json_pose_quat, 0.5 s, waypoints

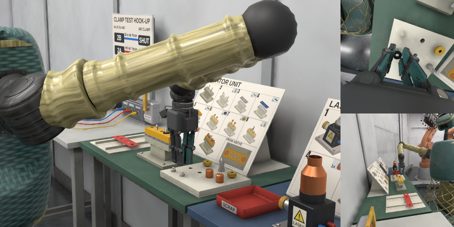R 561 -171 78, 0 0 -100, 98 -17 0, 19. Camera -411 -1201 520, 65 73 -21, 74 -67 0
{"arm": {"position": [0.561, -0.171, 0.078], "rotation": [0.002, -0.766, -0.643, 0.000], "gripper": 0.019}}

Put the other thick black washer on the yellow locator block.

{"arm": {"position": [0.597, -0.088, 0.139], "rotation": [0.003, -0.766, -0.642, 0.002], "gripper": 0.011}}
